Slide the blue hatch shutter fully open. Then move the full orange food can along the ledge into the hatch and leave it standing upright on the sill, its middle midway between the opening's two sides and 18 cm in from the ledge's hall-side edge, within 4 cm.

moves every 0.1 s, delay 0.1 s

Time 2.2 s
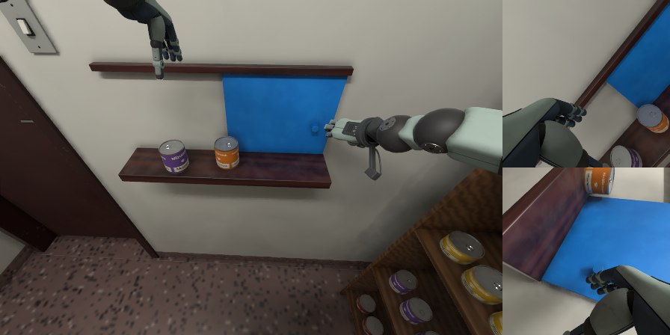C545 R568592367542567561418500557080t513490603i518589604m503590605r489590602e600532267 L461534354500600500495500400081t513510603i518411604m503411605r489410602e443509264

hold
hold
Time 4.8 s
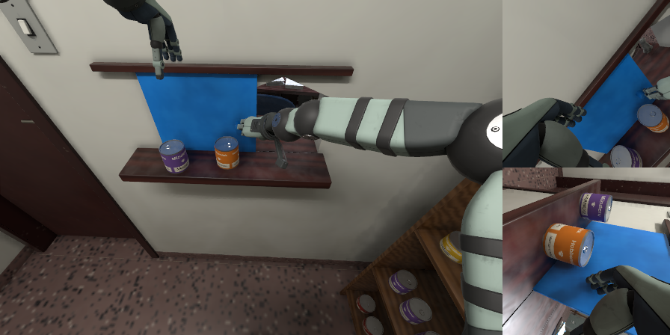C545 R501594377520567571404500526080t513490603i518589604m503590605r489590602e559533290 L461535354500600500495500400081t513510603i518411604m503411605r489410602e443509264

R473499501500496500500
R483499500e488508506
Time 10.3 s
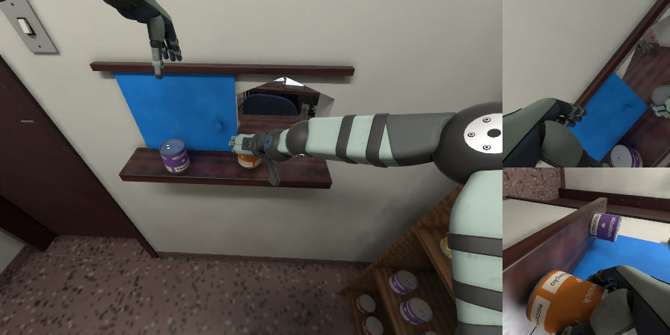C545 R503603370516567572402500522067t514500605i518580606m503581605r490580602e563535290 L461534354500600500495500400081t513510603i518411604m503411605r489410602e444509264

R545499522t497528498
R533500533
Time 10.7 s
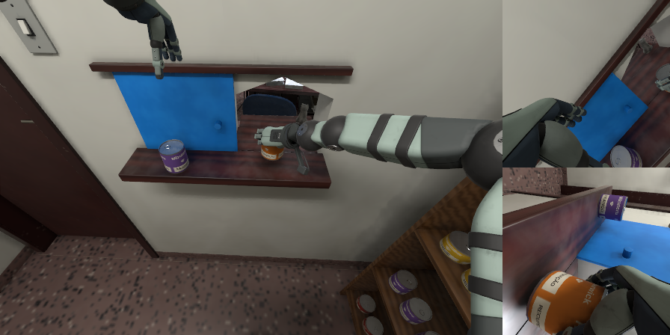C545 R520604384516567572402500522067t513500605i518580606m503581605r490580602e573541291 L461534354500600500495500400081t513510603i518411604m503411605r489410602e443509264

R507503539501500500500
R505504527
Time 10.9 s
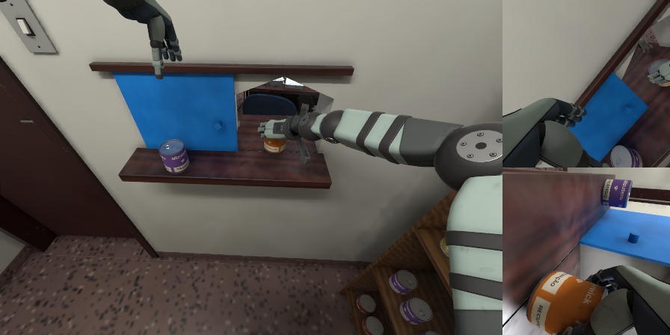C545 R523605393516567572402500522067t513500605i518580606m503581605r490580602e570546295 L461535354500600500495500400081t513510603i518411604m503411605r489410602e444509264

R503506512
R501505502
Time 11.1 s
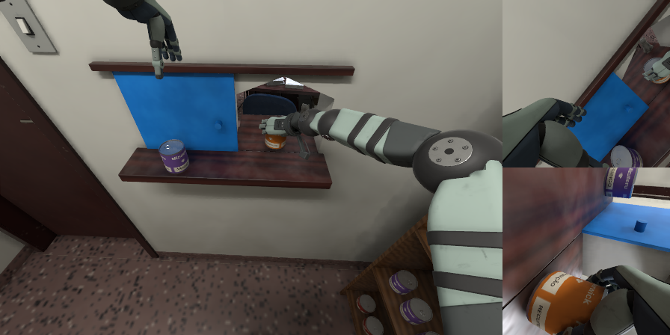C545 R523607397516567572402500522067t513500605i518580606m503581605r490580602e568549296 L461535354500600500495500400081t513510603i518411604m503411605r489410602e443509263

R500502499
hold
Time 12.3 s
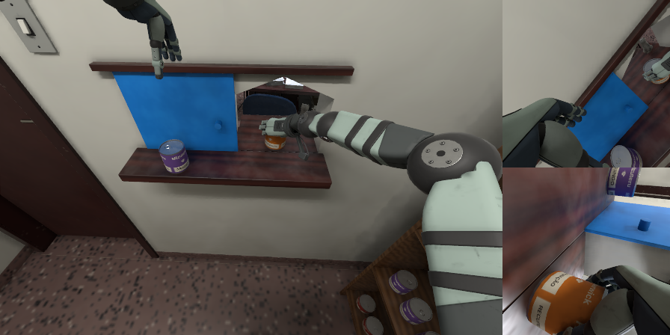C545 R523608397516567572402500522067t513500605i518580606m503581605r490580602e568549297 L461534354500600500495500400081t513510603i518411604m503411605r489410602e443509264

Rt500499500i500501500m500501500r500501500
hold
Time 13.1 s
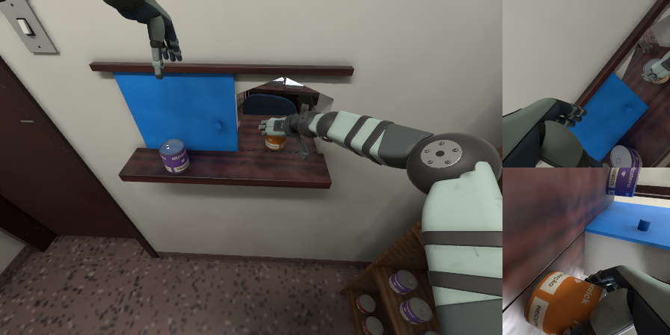C545 R523608397516567573402500522080t513492604i518588605m504588605r490588602e568550297 L461535354500600500495500400081t513510603i518411604m503411605r489410602e443509264

Ri499501500
hold
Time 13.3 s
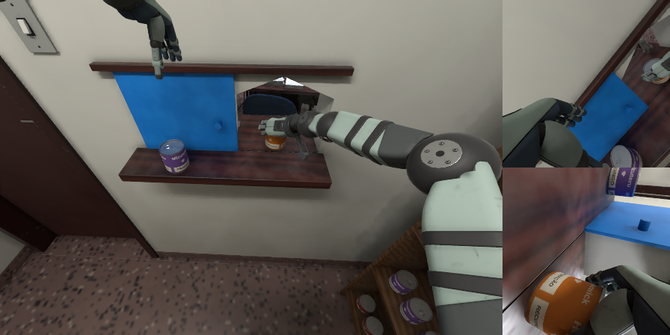C545 R523608397516567573402500522080t512490603i518588605m504589605r490590602e568549297 L461535354500600500495500400081t513510603i518411604m503411605r489410602e443509264

hold
hold
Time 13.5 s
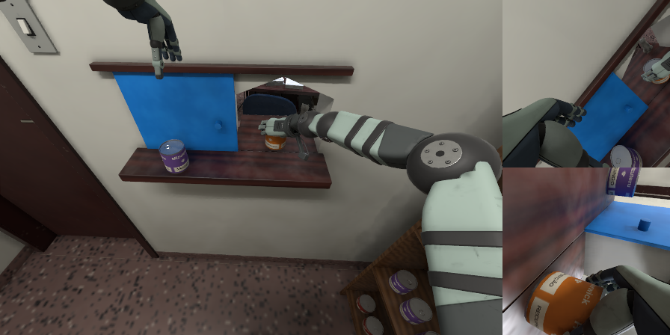C545 R523608397516567573402500522080t513490603i518589604m504589605r490590602e568550297 L461534354500600500495500400081t513510603i518411604m503411605r489410602e443509264

R499498495
R498495489
R496491479e510488492
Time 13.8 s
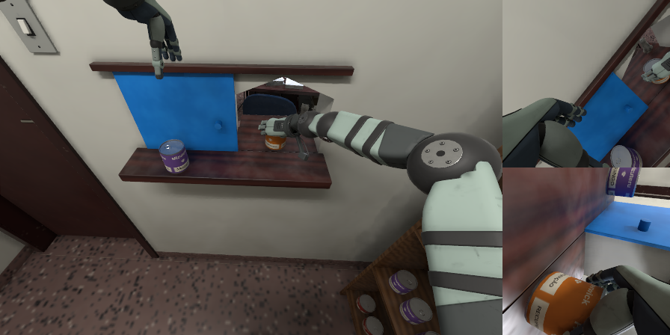C545 R523607396516567573402500522080t513490603i517589604m504589605r490590602e568548296 L461535354500600500495500400081t513510603i518411604m503411605r489410602e443509264

R494487467
R494483458
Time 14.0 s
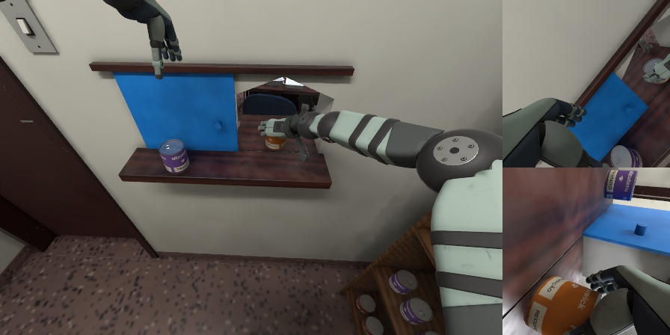C545 R522605391516567573402500522080t513490603i517589604m504589605r490590602e572543293 L461535354500600500495500400081t513510603i518411604m503411605r489410602e443509264

R495480452
R496480451
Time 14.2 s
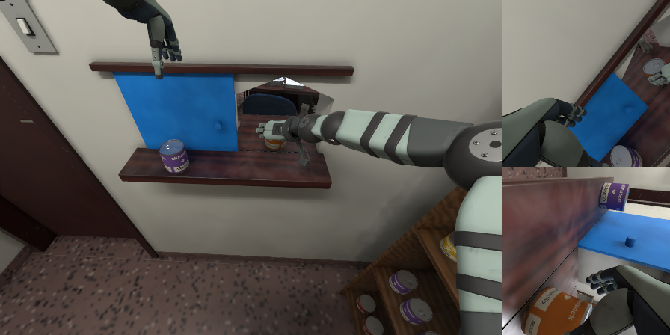C545 R520601382516567573402500522080t513490603i517589604m504589605r490590602e575536288 L461534354500600500495500400081t513510603i518411604m503411605r489410602e443509264

R497481453e516478476
R498484461e513484480
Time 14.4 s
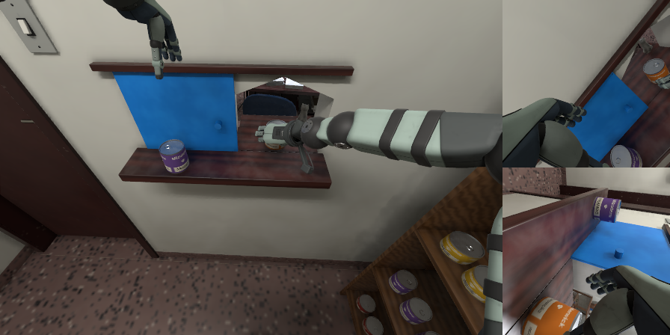C545 R520597372516566573402500522080t513490603i517589604m504589605r490590602e579531282 L461534354500600500495500400081t513510603i518411604m503411605r489410602e443509264

R499489473e507489486
R499494485e503494492
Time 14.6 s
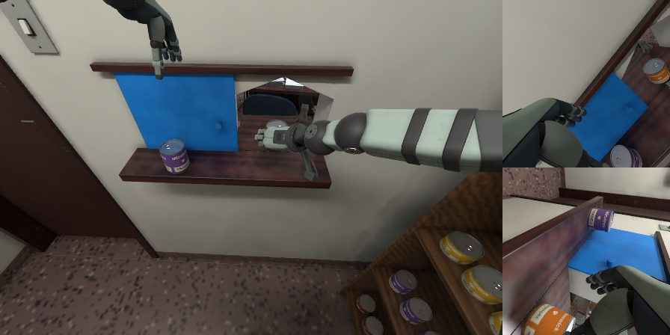C545 R519594365516566573402500522080t513490603i517589604m504589605r490590602e580530280 L461535354500600500495500400081t513510603i518411604m503411605r489410602e443509265

R499497494e500498498
Re499500501
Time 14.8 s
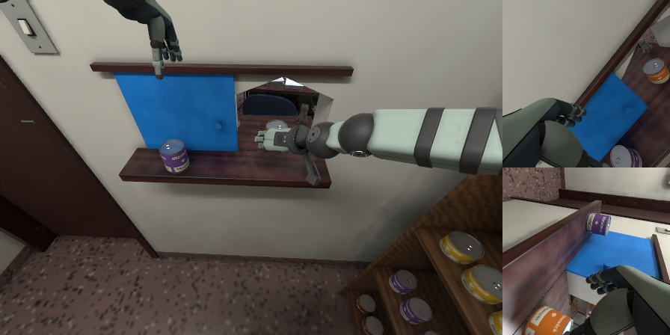C545 R519593362516567573402500522080t513490603i517589604m504589605r490590602e581528278 L461534354500600500495500400081t513510603i518411604m503411605r489410602e443509265

hold
hold
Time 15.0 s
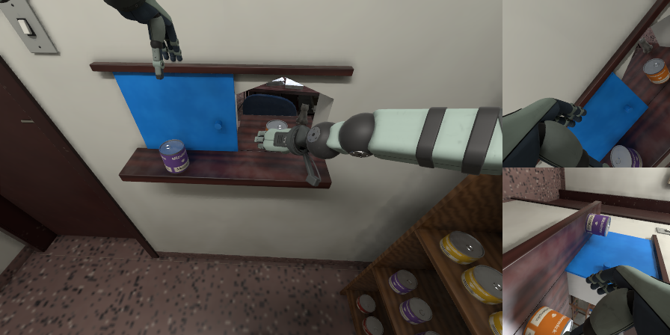C545 R519593362516567573402500522080t513490603i517589604m504589605r490590602e581528278 L461535354500600500495500400081t513510603i518411604m503411605r489410602e443509265

R500499498
hold
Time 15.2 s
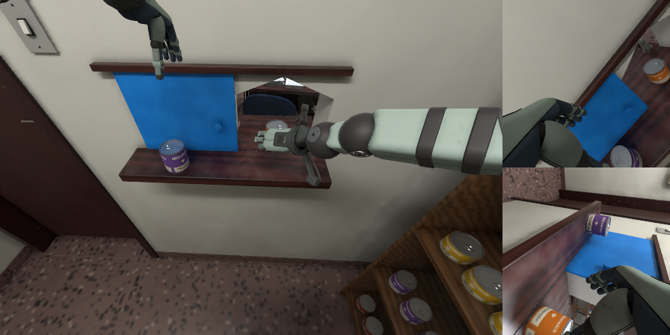C545 R519593362516567573402500521080t513490603i517589604m504589605r490590602e581528278 L461535354500600500495500400081t513510603i518411604m503411605r489410602e443509264

hold
hold
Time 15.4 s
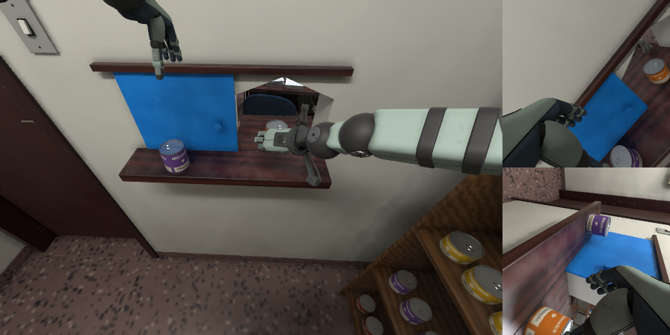C545 R519593361516567573402500521080t513490603i517589604m504589605r490590602e581528278 L461535354500600500495500400081t513510603i518411604m503411605r489410602e443509265

hold
hold
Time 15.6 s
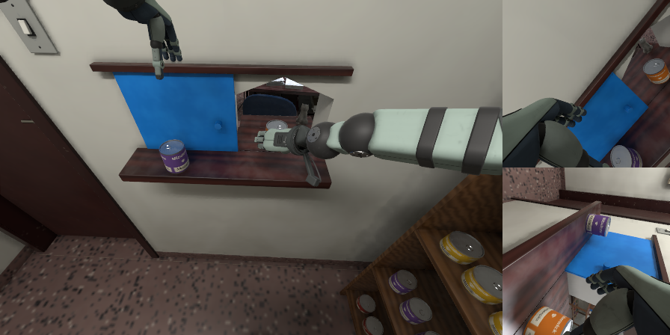C545 R519593361516567573402500521080t513490603i517589604m504589605r490590602e581528278 L461535354500600500495500400081t513510603i518411604m503411605r489410602e443509265

hold
hold
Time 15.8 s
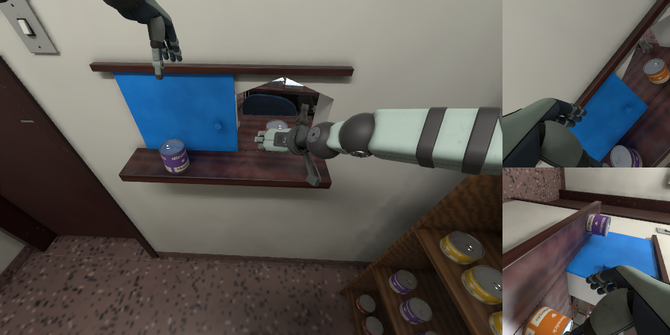C545 R519593361516567573402500521080t513490603i517589604m504589605r490590602e581528278 L461535354500600500495500400081t513510603i518411604m503411605r489410602e443509264

hold
hold
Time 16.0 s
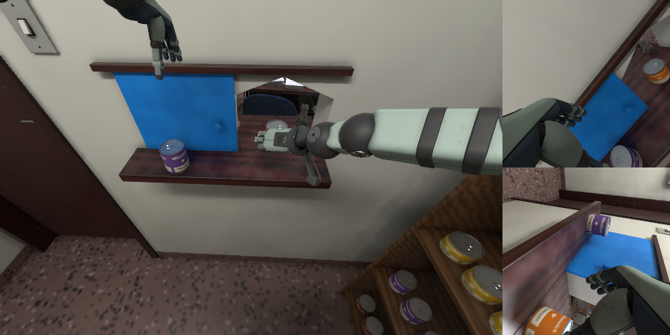C545 R519593361516567573402500521080t513490603i517589604m504589605r490590602e581528278 L461535354500600500495500400081t513510603i518411604m503411605r489410602e443509265

done
